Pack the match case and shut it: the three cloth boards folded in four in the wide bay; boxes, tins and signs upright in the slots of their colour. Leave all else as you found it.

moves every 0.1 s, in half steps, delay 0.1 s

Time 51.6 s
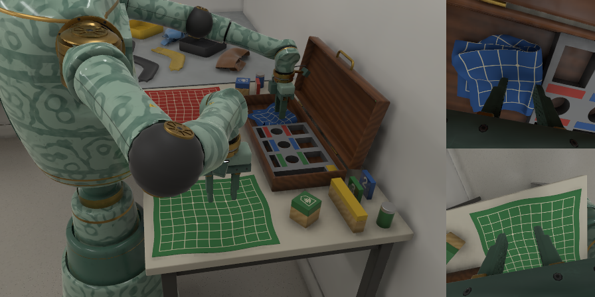C534 R501650420500600500401500483041e483575353 L551674558500600500518500402039e482597562

L498502500
L498506500
L500514500
L500520498
L500522498
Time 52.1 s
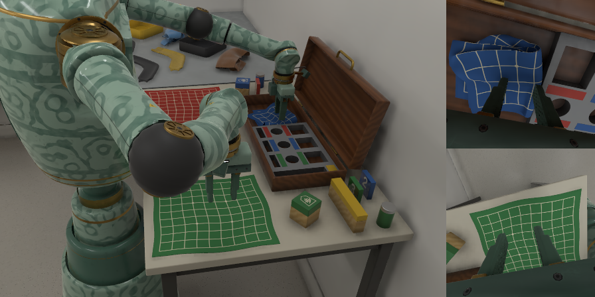C534 R501650420500600500401500483041e483575353 L551676558500600499518499402039e482598560

L500524498
L500522500
L498522500e509506445
L496516499e507504459
L494512497e500506484
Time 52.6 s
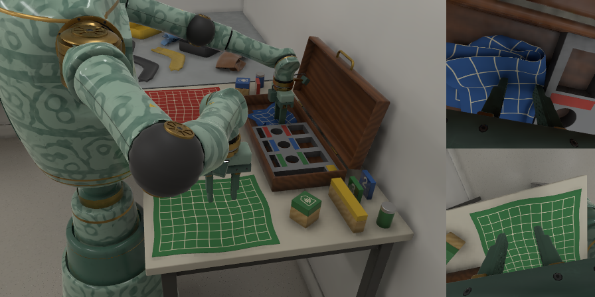C534 R501650420500600500401500483041e483575353 L551682557500600499518499402039e484600551

L494512499502500502500e498508500
Le498506500
hold
hold
hold
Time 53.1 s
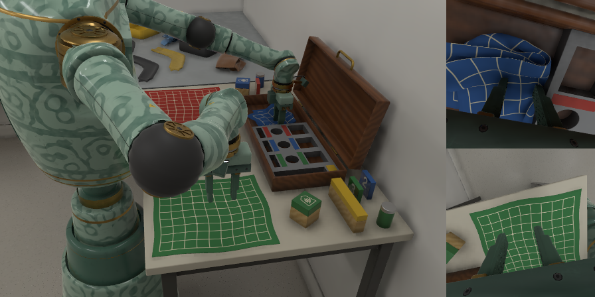C534 R501650420500600500401500483041e483575353 L550683557499600500518500402039e484600550

hold
L500504500500500500497e499500492
L500506500500500498490e502500484
Le499502496
Le496504512
